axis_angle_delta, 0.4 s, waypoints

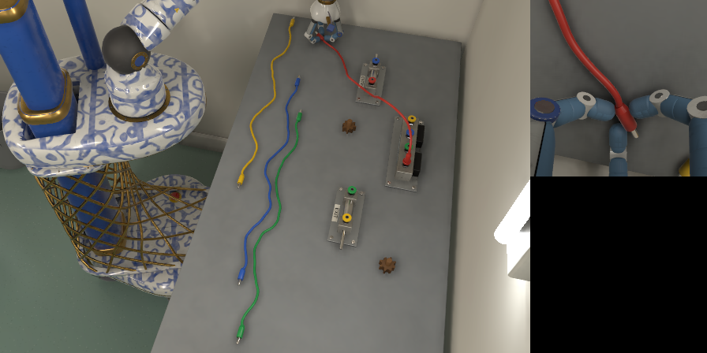R 608 278 -1, 0 0 -100, -85 53 0, 18, tips 0 -13 132, 17 10 132, -17 9 132. Base. Camera 250 -1044 1174, 8 57 -82, 99 -13 0

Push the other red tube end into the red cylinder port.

position: 0.0 0.0 -0.2; rotation: -0.23 0.94 0.23 0.1; gripper: 1.0; thumb: 0.0 0.4 -0.3; index: -0.6 -0.5 -0.4; middle: 0.6 -0.3 -0.4
base: 0.0 0.0 0.0
